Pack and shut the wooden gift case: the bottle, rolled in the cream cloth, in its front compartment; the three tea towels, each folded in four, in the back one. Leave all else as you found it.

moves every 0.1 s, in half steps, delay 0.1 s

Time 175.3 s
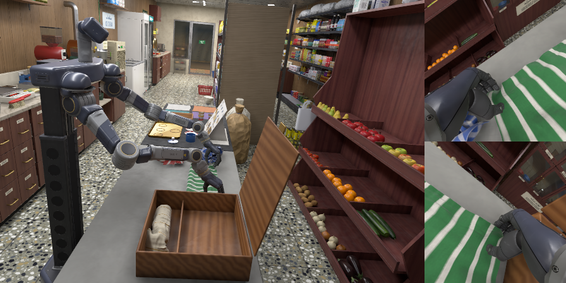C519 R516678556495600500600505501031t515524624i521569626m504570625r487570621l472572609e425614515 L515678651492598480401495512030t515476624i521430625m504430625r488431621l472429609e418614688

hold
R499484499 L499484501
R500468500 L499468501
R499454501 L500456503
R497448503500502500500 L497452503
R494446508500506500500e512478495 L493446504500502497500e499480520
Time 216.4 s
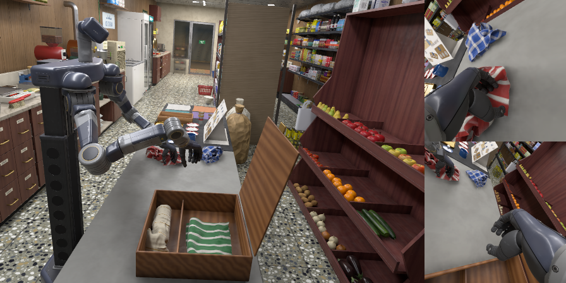C519 R485630546506599512547486587029t515525624i521568625m504568625r488569622l473571609e405611491 L451682658500600500419500441044t515483624i521424625m504424625r488424621l472421609e380625704

hold
hold
Lt500496500i500504500m500504500r500504500l500505500
Lt500495500i500505500m500505500l500506500
Lm500505500r500504500l500506500
Lt501496500i500505500m500505500r500504500l500506500
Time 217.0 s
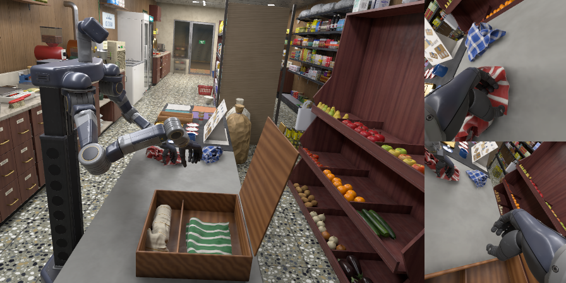C519 R485630546506599512547486587029t515525624i521568625m504568625r488569622l473571609e405611491 L451682658500600500419500441037t514480624i521428625m504428625r488428621l472427609e380625704

Lt501496500i500505500m500505500r500504500l500505500
Li500505500m500505500r500504500l500505500
Lt500496500i500505500m500505500r500504500l500505500
Lt500496500i500505500m500505500r500504500l501505500
Lt500495500i500505500m500505500r500504500l501505500
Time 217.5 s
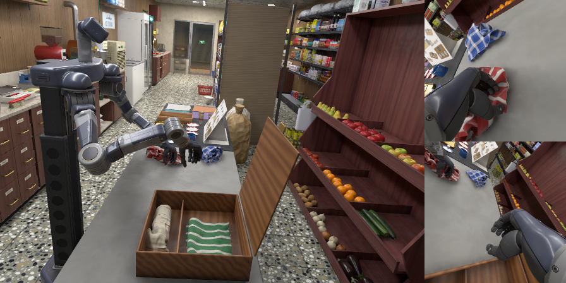C519 R485630546507599512547486587029t515525624i521568625m504568625r488569622l473571609e405611491 L451682658500600500419500441026t515477624i521435625m504436625r488434621l472435609e380625704

Lt500495500i500505500m500505500r500504500l500505500
Lt501495500i500506500m500505500r500504500l500505500
Lt501494500i500506500m500505500r500504500l500505500
Lt500494500i500506500m500505500r500504500l500505500
Lt500494500i500506500m500505500r500504500l500505500
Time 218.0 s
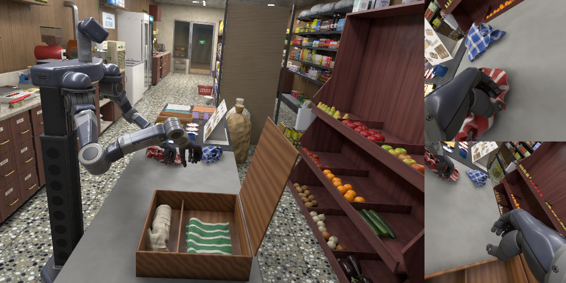C519 R485630546507599512547486587029t515525624i521568625m504568625r488569622l473571609e405611491 L451682658500600500419500441012t515470625i521442626m504444625r488440621l472443609e380625704

Lt500494500i500507500m500505500r500504500l500505500
Lt500494500i500507499m500505500r500504500l500505500
Lt500494500i500508498m500505500r500504500l500505500
Lt500493499m500505499r500504500
Lt500492500m500504500r500505500
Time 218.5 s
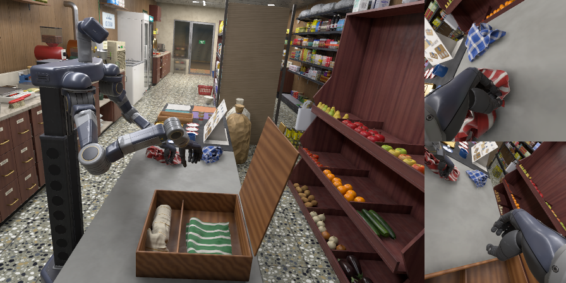C519 R485630546507599512547486587029t515525624i521568625m504568625r488569622l473571609e405611491 L451682658500600500419500441000t515464625i521449626m504451626r488446621l472450609e380625704

Lt501490497i499506498m500502499r500506500
Lt502482494i499511496m501505498r500505500
Lt503476490i498515494m501507497
Lm501506497
hold
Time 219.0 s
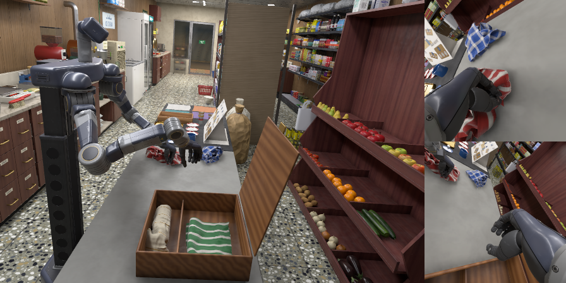C519 R485630546506599512547486587029t515525624i521568625m504568625r488569622l473571609e405611491 L451682658500600500419500441000t512461625i518449626m505456625r488453621l472451609e380625704

hold
Li502515494
hold
hold
hold
hold
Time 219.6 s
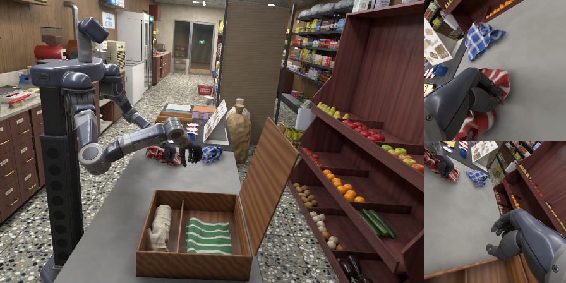C519 R485630546507599512547486587029t515525624i521568625m504568625r488569622l473571609e405611491 L451682658500600500419500441000t514460624i525451625m505455624r488453621l472451609e380625704

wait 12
L499492499
L497480494
L498468491499502499500
L499460490499504496500e511492506
L501456489499506493500e509488510
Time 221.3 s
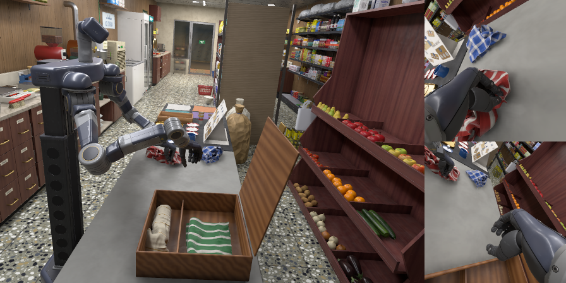C519 R485630546506599512547486587029t515525624i521568625m504568625r488569622l473571609e405611491 L451678657500600500419500442000t514460624i525451625m505455624r488453621l472451609e381625704

L499458487498510491500
L499458487496512490500
L499462487496512490500
L499468487496510493500
L500474492497506494500
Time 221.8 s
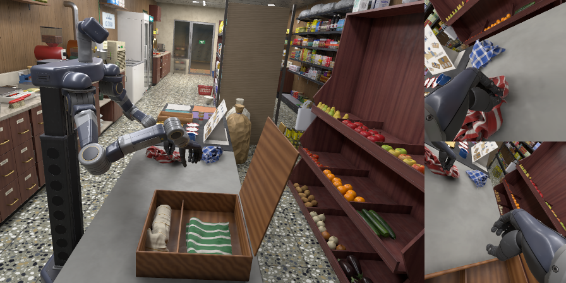C519 R485630546507599512547486587029t515525624i521568625m504568625r488569622l473571609e405611491 L452666653509600497414506450000t514459624i525451625m505455624r488453621l472451609e381622707

L499486496
hold
L497500500500502500500
L499498501
L499498501
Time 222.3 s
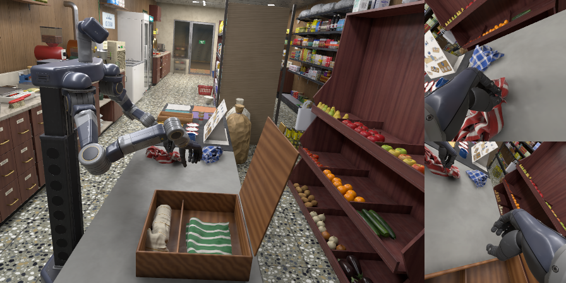C519 R485630546506599512547486587029t515525624i521568625m504568625r488569622l473571609e405611491 L452664652510599496412507452000t514459624i525451625m505455624r488453621l472451609e381621708

hold
Rt500497500i500503500m500503500r500503500l500503500
R497498500501502501500t500489500i500511500m500511500r500512500l500511500 L500492497499502499500
R494496500504506504500t500481500i500519500m500517500r500517500l500519499 L503482495497506497500
R494496500505508506500t500483500i500517500m500517500r500514500l500516499 L507474493496508496500
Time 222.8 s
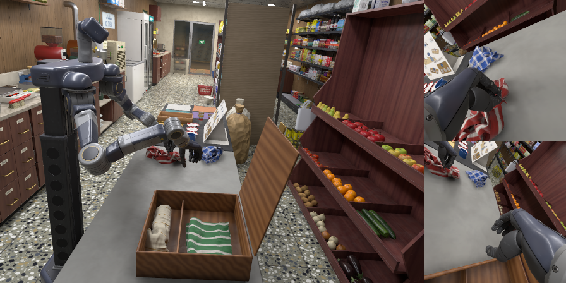C519 R485630546505599514549486586050t515514625i521580625m504579625r487580622l472583610e405611491 L453662651511599495412508454000t514459624i525451625m505455625r488453621l472451609e381620708

R494496500505508506500r500510500 L508470491496510496500
R493496498507508507500i500503500 L508468491496512496500
R492496500507508507500 L509466489495514494500e506480513
R492496500508510509500 L511462488495514491500
R492496500508512509500 L511458488496516493500
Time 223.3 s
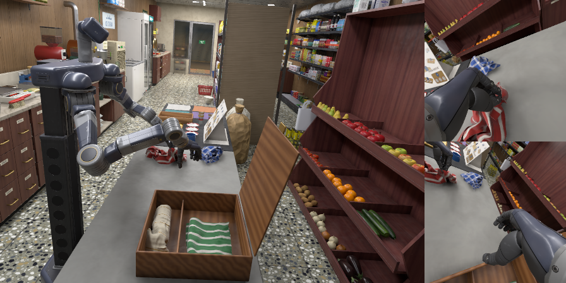C519 R483629546500598520557484580070t515504624i521589625m504589625r487590622l473591608e403612491 L456653648515598489407511464000t514459624i525451625m505455625r488453621l472451609e382617711

R490496498509512510500 L511454488495516494500
R490494498509512510500 L512454487493516493500
R490494498509514510500 L514452485493516493500
R490494498511514512500 L514448485492518491500e508474515
R490494498511514512500 L514444485491518492500
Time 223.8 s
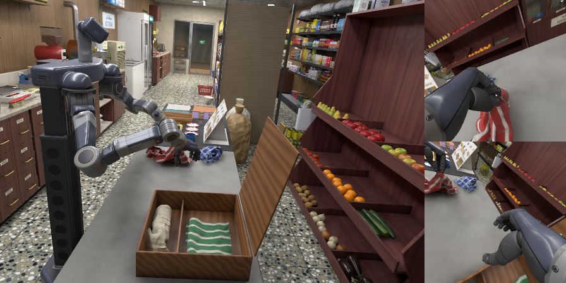C519 R481628546493596528567484572070t515504624i521589625m504589625r487590622l473591608e401613491 L459642644519596482404514477000t514459624i525451625m505455625r488453621l472451609e383613713

R489494499511514512500 L514442485491518492500
R489494499511514512500 L514438485491516492500
R487496498512516513500 L512436487489514494500e512468513
R486496499513516512500 L512434487489514494500
R486496499513516512500 L513432488488514495500
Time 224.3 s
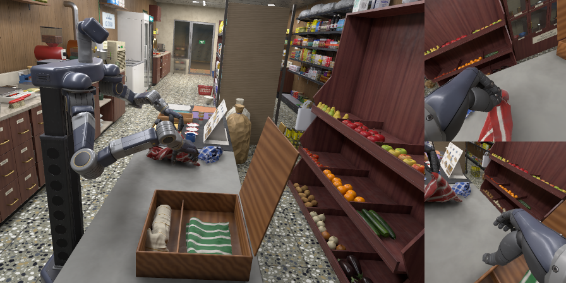C519 R479627546487591540579485560070t515504624i521589625m504589625r487590622l473591608e398616491 L464625640521593470402519490000t514459624i525451625m505454625r488453621l472451609e386605717

R486496499515516511500e479510500 L512430489488514495500
R484498501516516509500 L512428487488516495500
R484500501516516509500 L512426487486516494500i495512495
R484500501516516509500 L513426488486514494500e515472505
R484498501516516509500 L513428488488514495500e520470504
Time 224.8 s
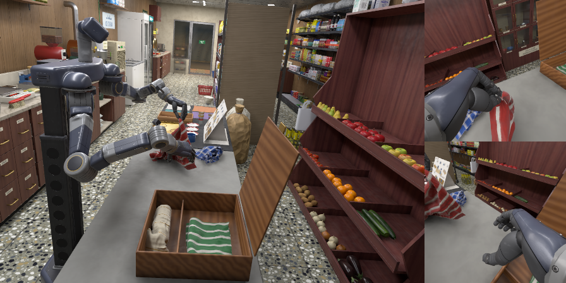C519 R475626546486581556589485543070t515504624i521589625m504589625r487590622l473591608e390622492 L468603635520587455403524502000t513459624i523451625m505454625r488453621l472451609e390595720

R483498499518518511500 L512428487488514495500i496513494e523476498
R482500500518518511500 L512426487486514494500e523480496
R483500502516516509500 L512426487486514494500e523480496
R483500502516516509500 L511428488488514495500
R483500502516516509500 L510428491489512497500
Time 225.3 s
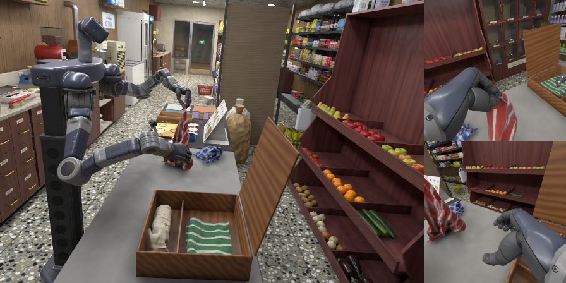C519 R471625547489570571596489526070t515504624i521589625m504589625r487590622l473591608e382628496 L472583631517580443405529512000t511459624i520450626m505453625r488453621l472451609e396589719

R483500502516516509500 L509428489490510498500
R483500502516516509500 L508428491490508498500
R483500502515516508500 L505430493492506497500e525466491
R483500505517516507500 L503430495493506498500e523462493
R481502506517514504500 L503430495493506498500e526468490
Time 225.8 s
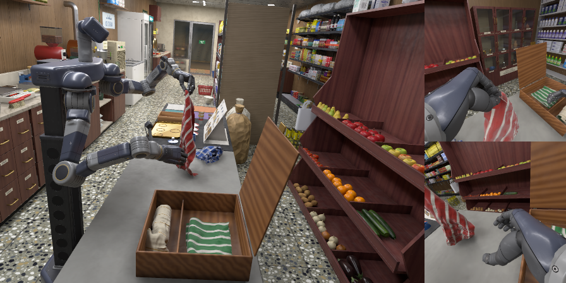C519 R467625548496557582599494509070t515504624i521589625m504589625r487590622l473591608e374635504 L474564629514575436407532517000t511459624i520450625m505453625r488453621l472451609e403580717

R483504508517514504500 L503432495492506500500e525468489
R484502509515514502500 L503436495494506500500
R485502510515514502500 L502438496494504500500
R485504510515514502500 L502440496494504500500
R484504509514512501500 L502442496494504500500
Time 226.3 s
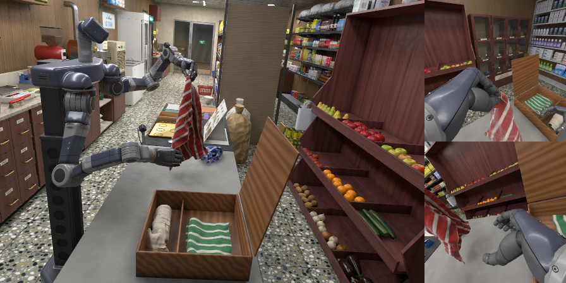C519 R464626551506545589600496496070t515504624i521589625m504589625r487590622l473591608e367642515 L475548627511572431408533519000t511459624i520450625m505453625r488453621l472451609e408573715

R484502509514510501500e489522572 L500444494494504500500
R487502509513510502500e495520579 L500448494494504500500
R488502508511512501500e500516581 L502450496496504498500
R488502508511510501500e503512578 L502454496496504498500
R488502508510508502500 L502458496
